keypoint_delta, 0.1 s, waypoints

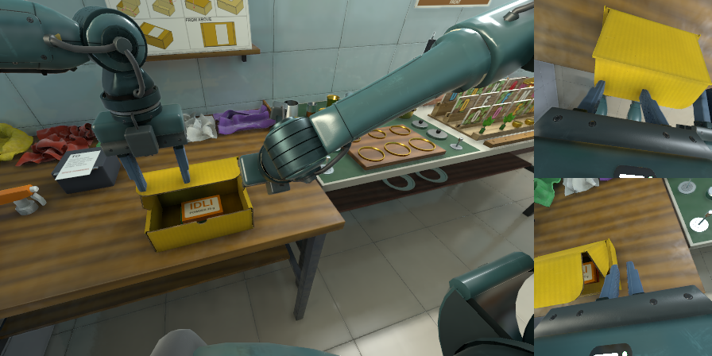R -9 302 368, -21 73 65, 95 1 30, 15. L -179 255 301, 0 100 0, 95 0 30, 62. Base. Camera 439, 0 64 77, 100 0 0

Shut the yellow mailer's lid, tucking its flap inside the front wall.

R483476568511532458511532459 L500501499500499503500499501 B500500500
